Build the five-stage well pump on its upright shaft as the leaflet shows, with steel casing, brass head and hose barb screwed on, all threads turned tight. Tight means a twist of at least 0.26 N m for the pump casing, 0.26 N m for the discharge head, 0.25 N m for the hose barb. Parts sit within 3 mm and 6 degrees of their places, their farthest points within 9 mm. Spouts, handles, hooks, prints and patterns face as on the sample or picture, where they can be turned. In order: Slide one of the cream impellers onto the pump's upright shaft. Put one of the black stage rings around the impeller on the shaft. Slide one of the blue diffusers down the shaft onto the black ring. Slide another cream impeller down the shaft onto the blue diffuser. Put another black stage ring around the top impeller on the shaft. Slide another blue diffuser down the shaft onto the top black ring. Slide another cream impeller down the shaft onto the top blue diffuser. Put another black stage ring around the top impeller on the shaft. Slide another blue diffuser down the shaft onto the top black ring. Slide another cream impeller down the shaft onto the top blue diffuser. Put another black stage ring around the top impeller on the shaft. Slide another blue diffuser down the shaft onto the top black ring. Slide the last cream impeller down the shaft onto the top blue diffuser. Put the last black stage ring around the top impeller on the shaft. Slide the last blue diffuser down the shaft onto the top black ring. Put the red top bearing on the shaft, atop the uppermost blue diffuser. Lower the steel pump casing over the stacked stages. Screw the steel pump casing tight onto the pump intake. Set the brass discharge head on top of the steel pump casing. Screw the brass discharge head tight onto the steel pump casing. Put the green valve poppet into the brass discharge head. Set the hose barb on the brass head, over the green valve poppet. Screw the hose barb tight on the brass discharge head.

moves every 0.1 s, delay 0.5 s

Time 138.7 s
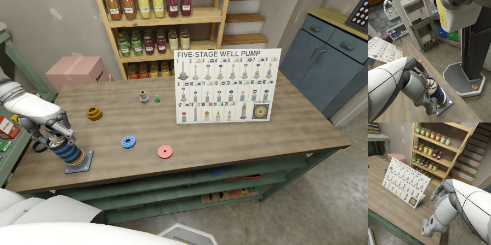C550 R618539329472596493476500597038t513514627i517588629m507547580r489543571e648508222 L410595311500597477400501504039t513487628i516412628m507453574r490456566e351574253

L503460498500496499500m500500501
L509474511500493500500e497478511
L517496531499489500500
L520512544499488500500
L520518548500490500500
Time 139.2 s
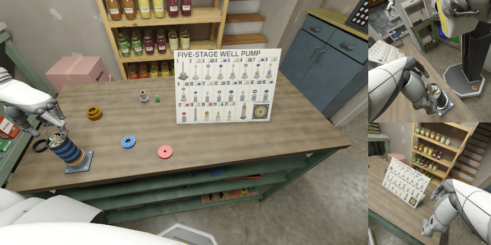C550 R618539329472596493476500597038t513514627i517588629m507547580r489543571e648508222 L410583311500597477400501504040t513488629i516410631m507453580r489457571e351569256

L519519548501491500500e504470530
L518518547502492500500e507463529
L515516542502494500500
L512513535502495500500
L510510530502496499500
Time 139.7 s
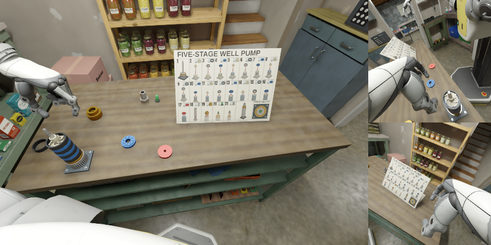C550 R618539329472596493476500597038t513514627i517588629m507547580r489543571e648508222 L418578325503597476401500487040t513488630i516410630m507453580r489457571e350558264

L508509529502496499500e509496524
L508509533502496500500e507530530
L510509538502497500500e510543536
L511508543501498500500
L512506549
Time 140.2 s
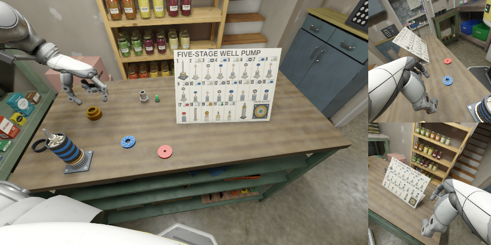C550 R618539328472596493476500597038t513514627i517588629m507547580r489543571e648508222 L426586348506597476403500477040t513488630i516410630m507453580r489457571e354538280

L514502553501501500500
L514499553501502500500
L515495552501503501500
L517491551502504501500
L523490548502504501500
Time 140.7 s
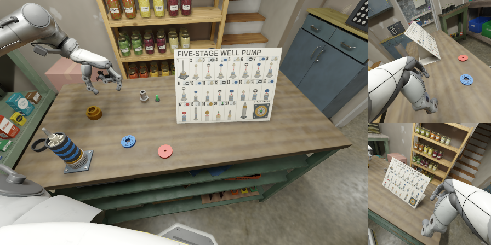C550 R618538328472596493476500597038t513514627i517588629m507547580r489543571e648508222 L431590368507597477404501472040t513488630i516410630m507453580r489457571e361549297

L531493544501503501500
L539498538501500501500
L544504532501497501500e546496528
L547510525502495501500
L548514521502493501500
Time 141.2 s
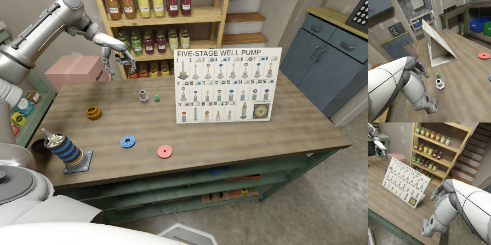C550 R618538328472596493476500597038t513514627i517588629m507547580r489543571e648508221 L439588396507597477403501477040t513488630i516410630m507453580r489457571e380561323

L549518517501492500500
L549520515501492500500
L549523514501492500500
L549525512501491500500
L547527511502492500500
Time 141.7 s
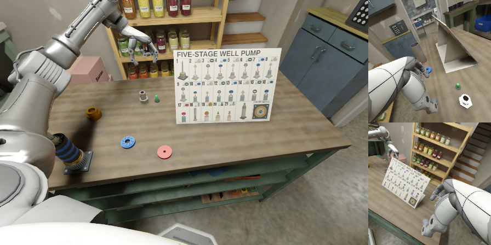C550 R618539328472596493476500597038t513514627i517588629m507547580r489543571e648508221 L461591415506597477404500474040t513488630i516410630m507453580r489457571e405560340

L545529510502493500500
L540530508501494500500
L533529506501496500500
L523525504
L513520502
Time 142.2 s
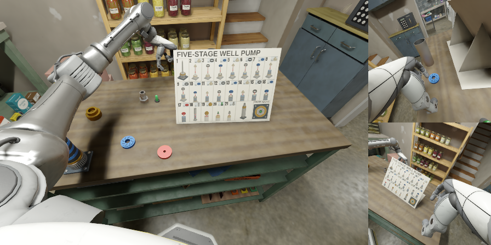C550 R618539328472596493476500597038t513514627i517588629m507547580r489543571e648508221 L487602423509597478409500459040t513488630i516410630m507453580r489457571e423565346

L506513500
hold
hold
hold
hold
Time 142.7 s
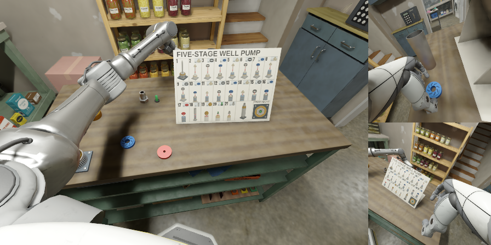C550 R618539328472596493476500597038t513514627i517588629m507547580r489543571e647508221 L504617427511597479412500453040t513488630i516410630m507453580r489457571e439571348

L499504499
L499509498500501500500
L499512498
L498511499t501499498i500502498
L499507498t501496495i500506495
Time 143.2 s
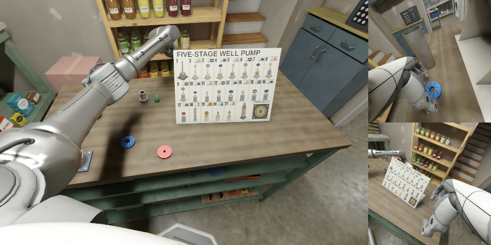C550 R618539328472596493476500597038t513514627i517588629m507547580r489543571e648508221 L506619428511597480412500453040t513488630i516410630m507453580r489457571e442572348

L499504498t501496495
L499503498t501496495i500505495
L499503498t501497497i500504498
L499502498i500504499
Lt500499502i500501500
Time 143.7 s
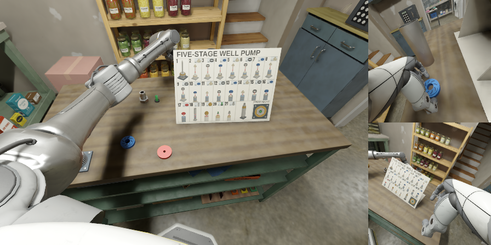C550 R618539328472596493476500597038t513514627i517588629m507547580r489543571e648508221 L505624428510597480411500454039t513487629i517411629m507453580r489457571e443573347

Lt499497503i500503499m500500498r500500499
Lt500492502i501507498m500500496r500500497
Lt500490501i501510498
Lt500491500i501509498m500500497r500500497
Lt501489497i502510497m500500497r500500497
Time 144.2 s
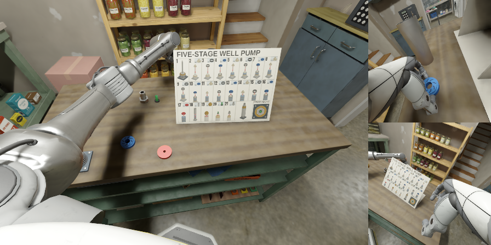C550 R618539328472596493476500597038t513514627i517588629m507547580r489543571e648508221 L506626428510597480411500454031t514483623i516419624m507453580r489457571e444574347

Lt501489496m500500497r500500497
L499501498t500489497m500500497r500500497
L499493498t500490498i501510498m500500497r500499497
L499486498t501490499m500500497r500499497
L499482499t501489499m500500497r500499497e499489502
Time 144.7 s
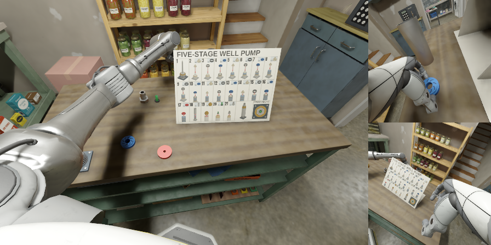C550 R618539328472596493476500597038t513514627i517588629m507547580r489543571e648508221 L506625428510597480411500454029t514482625i517420624m507453576r490456568e444574348

L499484499t500489499m500500497
L499489499t500489498m500499498r500499498
Lt500489498m500499498
Lt500489498m500499499r499498499
Lt500490498
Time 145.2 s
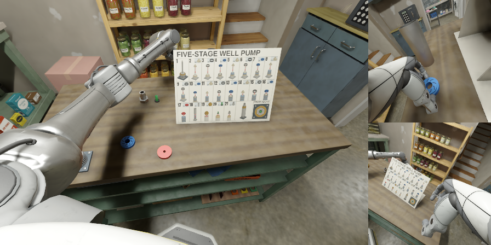C550 R618539328472596493476500597038t513514627i517588629m507547580r489543571e648508221 L506623427510597480411500454029t514482623i517420623m507453571r489456563e443573347

Lt500490498
Lt500490498
L498499498t500490499
Lt500490499
Lt500490499
Lt500489498
Lt500489498
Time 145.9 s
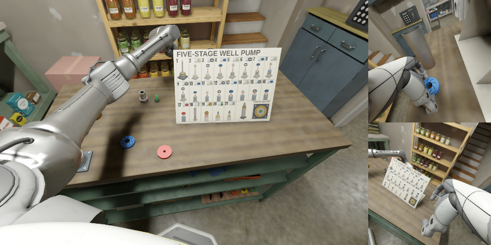C550 R618539328472596493476500597038t513514627i517588629m507547580r489543571e648508221 L506619428510597480411500454030t514482623i517420624m507452568r489453560e442571348

Lt500489498
R499498499 L499498498t500489498
R498494499e500494504 L499494498t500489498e505494500
R498488499e500488504 L498488498t500489498e505487500
R498482499e500482504 L499482498t500490498e506481501
R499478498e500480504 L499478498t500490499e505478501
R499473499e500478505 L499473498t500490499e505476501
R499473499e500477505 L499472499t500489499e505475501
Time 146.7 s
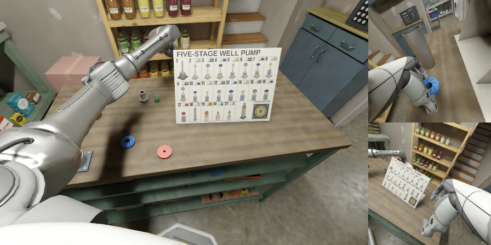C550 R618539328472596493476500597038t513514627i517588629m507547580r489543571e648508221 L506619428510597480411500454030t514482623i517420624m507452568r489453560e442571348

R498476499e500478505 L499476499t500489498e506477501
R498478499e500480505 L499479498t500489498e505478501
R499480499e500480504 L499480498t500489498e505479500
R499480499e500480504 L498479498t500489498e506479501
R498480499e500479504 L498480498t500489498e506479500
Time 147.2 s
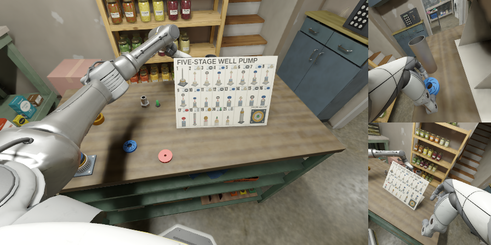C550 R618538328472596493476500597038t513514627i517588629m507547580r489543571e647508221 L505618427510597480411500454030t514482624i517420624m507452568r489453560e441571348

R498479499e500479504 L499479498t500489498e506478501
R498479499e500480504 L499479498t500490498e506478501
R499479499e500480504 L499478498t500490498e506478501
R499478499e500479504 L499478498t500490499e506478501
R499478499e500479504 L499479499t500489499e506478501
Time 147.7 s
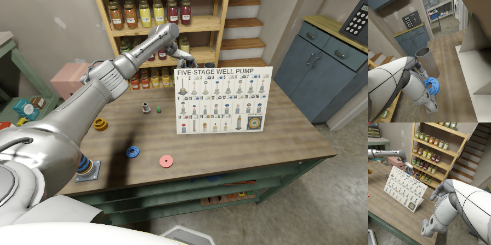C550 R618537328472596493476500597038t513514627i517588629m507547580r489543571e647507221 L505617427510597480411500454030t514482623i517420624m507452568r489453560e441570348

R498481499e500481504 L499481498t500489499e506479501
R498480499e500481504 L498480498t500489498e506479501
R498479499e500480504 L498479498t500489498e506479500
R498478499e500479504 L498478498t500489498e507478501
R499479498e500479504 L499479498t500489498e507477501
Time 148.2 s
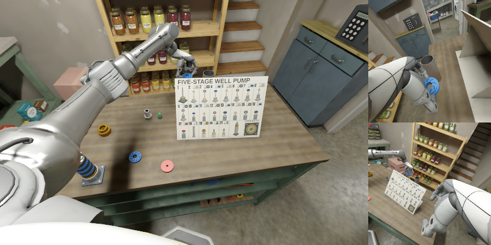C550 R618537328472596493476500597038t513514627i517588629m507547580r489543571e647507221 L505617427510597480411500454030t514482623i517420624m507452568r489453560e441570348

R499481498e500479504 L499481498t500489498e507478501
R498486499e500482504 L499486498t500489498e508482500
R498492499e500489504 L499492498t500490498i501510498e508489500
Lt500490498
Lt500490498
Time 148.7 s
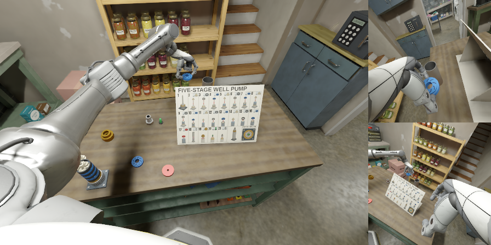C550 R618537328472596493476500597038t513514627i517588629m507547580r489543571e647508221 L505618427510597480411500454029t514482624i517420624m507452568r489453560e441571348

Lt500490498
Lt500490498
Lt500490498
Lt500490499 B500499502
Lt500490499 B500498509
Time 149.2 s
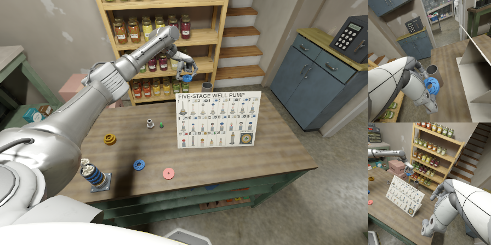C550 R618539328472596493476500597038t513514627i517588629m507547580r489543571e648508221 L505620427510597480411500454029t514481623i517419624m507452568r489453560e441571348

Lt500490499 B500496520
Lt500490498 B500493532
Lt500490498 B500491542
L498499499t500490498 B500489551
R498499499 Lt500490498 B501488559
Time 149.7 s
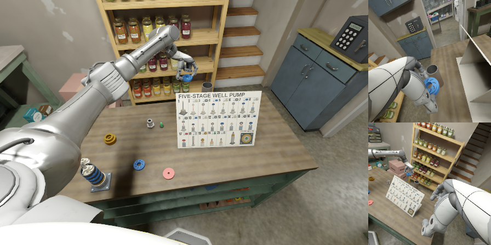C550 R618539328472596493476500597038t513514627i517588629m507547580r489543571e647508220 L505619427510597480411500454029t514481623i517419624m507452568r489453560e442571348

Lt500490498 B501486566
Lt500490498 B501485571
Lt500490499 B500484576
Lt500490499 B501484579
Lt500490499 B501483580
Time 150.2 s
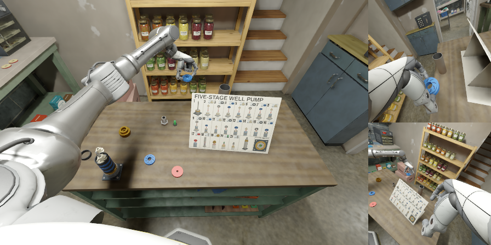C550 R618539328472596493476500597038t513514627i517588629m507547580r489543571e647508217 L505619427510597480411500454029t514481623i517419624m507452568r489453560e444571349

Lt500490498 B501483579
Lt500490498 B501484578
Lt500490498 B501485575
Lt500490498 B500486569
Lt500490498 B500487563
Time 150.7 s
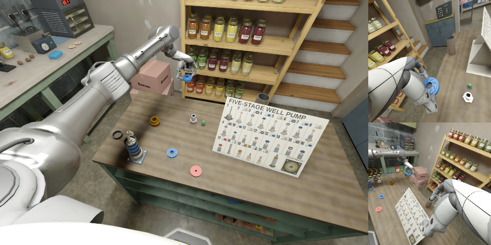C550 R618539328472596493476500597038t513514627i517588629m507547580r489543571e647508216 L505619427510597480411500454030t514481623i517420624m507452568r489453560e444571350

Lt500490499 B500488555
Lt500490499 B500490546
Lt500490499 B500492537
Lt500490498 B501494527
Lt500490498 B500497516
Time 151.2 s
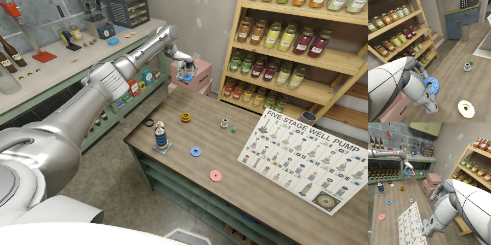C550 R618539328472596493476500597038t513514627i517588629m507547580r489543571e647508217 L505619427510597480411500454029t514481623i517420624m507452568r489453560e444571349

Lt500490498
Lt500490498
Lt500490498
Lt500490499
Lt500490499
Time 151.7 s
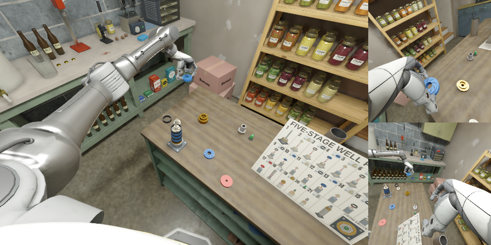C550 R618539328472596493476500597038t513514627i517588629m507547580r489543571e647508220 L505619427510597480411500454030t514482623i517420624m507452568r489453560e442571348

Lt500490499
Lt500490498
Lt500490498
Lt500490498
Lt500490498
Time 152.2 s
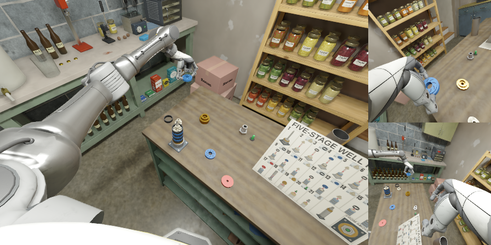C550 R618539328472596493476500597038t513514627i517588629m507547580r489543571e648508221 L505619428510597480411500454030t514481623i517420624m507452568r489453560e441571348

L498499496500501500500t500490498
L497500489500503500500t500490499
L496499479500505500500t500490499
L493498466500508501500t500490499
L490497456500510501500t500490498
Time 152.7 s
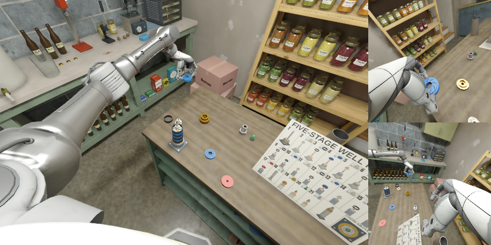C550 R618539328472596493476500597038t513514627i517588629m507547580r489543571e647508220 L505619427510597480411500454029t514481623i517420624m507452568r489453560e441571348

L489496449500512500500t500490498
L489495445499514500500t500490498
L489495445498514501500t500490498e469506488
L489494445498513501500t500490499e471503489
L490494445499513501500t499490499e474503488
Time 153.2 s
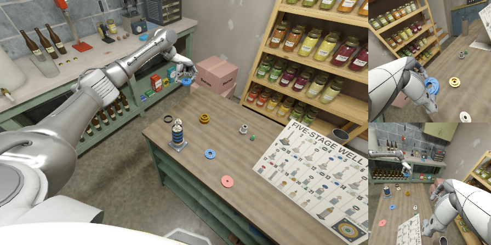C550 R618539328472596493476500597038t513514627i517588629m507547580r489543571e647508220 L504619417507598480407499462030t514482623i517420624m507452568r489453560e432576345

L490495444499514501500t499490499e477503488
L489498444498514501500t499490498
L490503449498514501500t499489498
L492513461498513501500t499489498
L495521473498511501500t499490498
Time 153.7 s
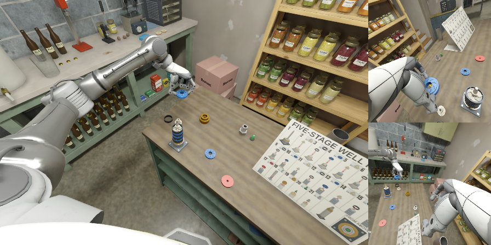C550 R618539328472596493476500597038t513514627i517588629m507547580r489543571e648508221 L498617388501598479401498485030t514482623i517420624m507452568r489453560e412581338

L497521486498507501500t499490498
L499516494499504501500t499490498
L499508498t499490498
Lt499490499
Lt499490499
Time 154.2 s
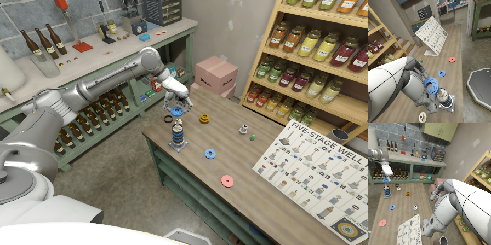C550 R618539328472596493476500597038t513514627i517588629m507547580r489543571e648508221 L494620364494598479401496509029t514482623i517420624m507452568r489453560e401584332

Lt499490499
Lt499489498
Lt499489498
L500500500t499489498
Lt499490498
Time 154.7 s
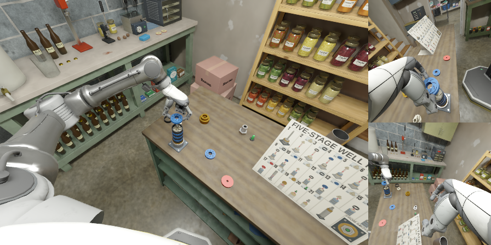C550 R618539328472596493476500597038t513514627i517588629m507547580r489543571e648508221 L493626361491597479401495515030t514482623i517420624m507452568r489453560e401587330

L499499500t499490498
Lt499490498
Lt499490498
Lt499490498
L499500498500500497500t499490499
L499501498499500494500t499490499
L498506498499500495500t499490499
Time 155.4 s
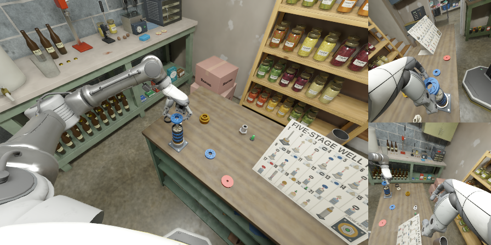C550 R618539328472596493476500597038t513514627i517588629m507547580r489543571e648508221 L493626362491597479401495515030t514482623i517420624m507452568r489453560e401587330

L498512498t499489498
L499517498t499489498
L500518499t499489498
L500515499t499490498
L499511499t499490498
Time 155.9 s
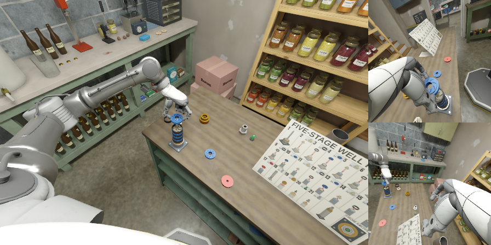C550 R618539328472596493476500597038t513514627i517588629m507547580r489543571e648508221 L493626362497597478401500515030t514482623i517420624m507452568r489453560e400588329

L499506499t499490498
Lt499490498
Lt499490498
Lt499490499
Lt499490499
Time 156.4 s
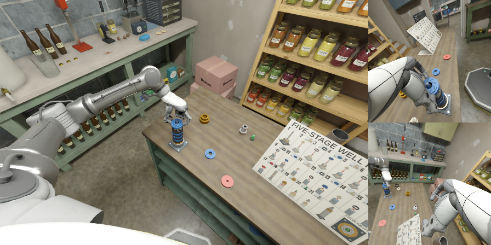C550 R618539328472596493476500597038t513514627i517588629m507547580r489543571e648508221 L493635361497597478401500515030t514482623i517420624m507452568r489453560e401592327

L499499499501499499500t499490499
Lt499489498
L499501499501499499500t499489498
L499503499t499489498
L499504499t499490498
L500505499t499490498i502510497
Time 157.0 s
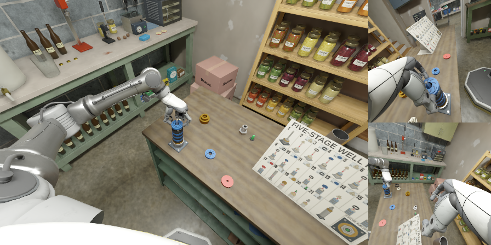C550 R618539328472596493476500597038t513514627i517588629m507547580r489543571e648508221 L493636361497597478401500515030t514482623i517420624m507452568r489453560e401593327

L500505499t499490498
L499504499t499490498
L499504499t498490499
L499504499t499489499
L499502499t499489499
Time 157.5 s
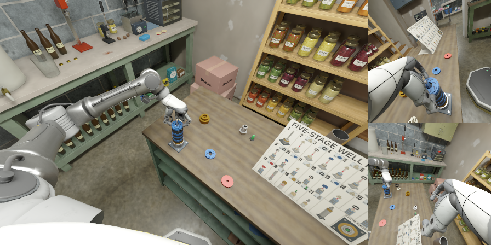C550 R618539328472596493476500597038t513514627i517588629m507547580r489543571e648508221 L493637361499598479401502513030t514482623i517420624m507452568r489453560e400594326

Lt499489499
Lt499489498
Lt499489498
Lt499490498i501509498
Lt499496499i500504499
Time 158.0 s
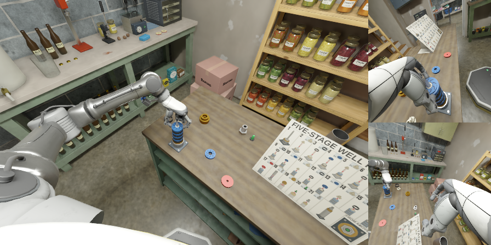C550 R618539328472596493476500597038t513514627i517588629m507547580r489543571e648508221 L494640361499598479401501513030t514482623i517420624m507452568r489453560e401595325

Lt500500501i500500501
Lt500501501i500499500
Lt500501502
L499500499i500499499
Lt499502503i500498500
Lt499507505i500494505m500500502r500501502
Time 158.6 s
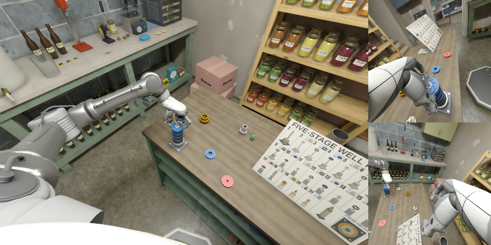C550 R618539328472596493476500597038t513514627i517588629m507547580r489543571e648508221 L494640361499598479401501513030t514482623i517419624m507452568r489453560e401595325

Lt499503503m500501506r500502505
Lt500500501m500500506r500501506
Lt500498499i499500501m500500507r500501506
L499494499m500500506r501501505
L499486499t500499498i499501499m500501506r501502505
L499475499t501495494i500504496
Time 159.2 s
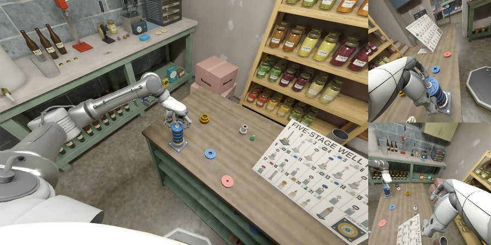C550 R618539328472596493476500597038t513514627i517588629m507547580r489543571e648508221 L494640361499598479401501513039t513488628i517413627m507452569r489454561e401596325

L499467500t502492495i501507495
L499467506500496500500t502490496i501509496
L499473515501490500500t500499502i500501500
L498494525501487500500t499500501i500503499m500500498r500500499
L498517534501487500500t499506501i500503500m499500500r499500500
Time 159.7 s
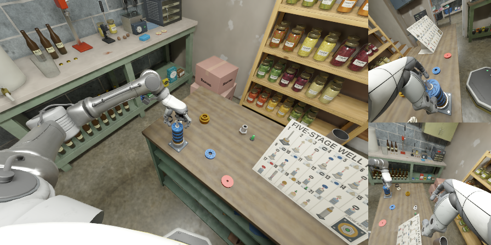C550 R618539328472596493476500597038t513514627i517588629m507547580r489543571e648508221 L494637361499598479401502513036t513486627i516413628m507453580r489456570e400594325

L498533537502488501500t500500498
L498537537503488501500t500498498i500503500m500500501r500500501
L498537536503488500500t501496499
L497537536503488500500
L497539533503488501500t501495500
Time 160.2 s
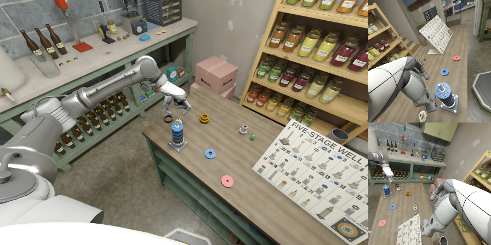C550 R618539328472596493476500597038t513514627i517588629m507547580r489543571e648508221 L493626370501598480400501499026t515480624i517421624m507453580r489457571e399589328

L498540530503488501500t500497499i500504499m500500499r500500499
L499539522503490501500t500499500i500500499m500499500
L499536513502493501500t500499500i500499500m500499500
L499529506502495501500m500500501
L499521502502496501500r500500501
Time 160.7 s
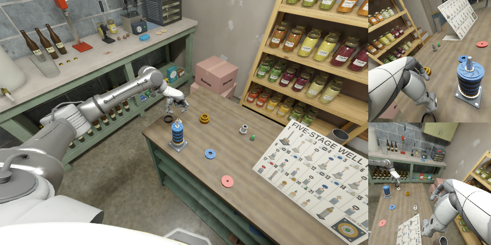C550 R618539328472596493476500597038t513514627i517588629m507547580r489543571e648508221 L493646390505598483403501477022t515478623i517424624m507453580r489457572e407595329

L499512499
hold
hold
hold
L499504499
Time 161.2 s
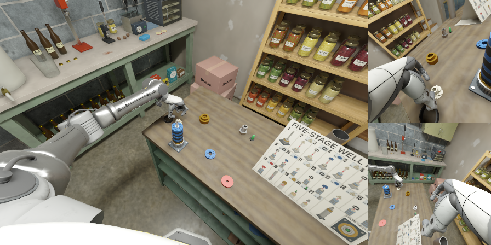C550 R618539328472596493476500597038t513514627i517588629m507547580r489543571e648508221 L492664399505599486407500463020t516474622i517424624m507453580r489457571e416602328

L499509499501500500500
L499511499
L499510499t500498500i500502500
L500508499t500497499i500503499m500500499r500500499
L500505499t501494499i501506499m500500497r500500497
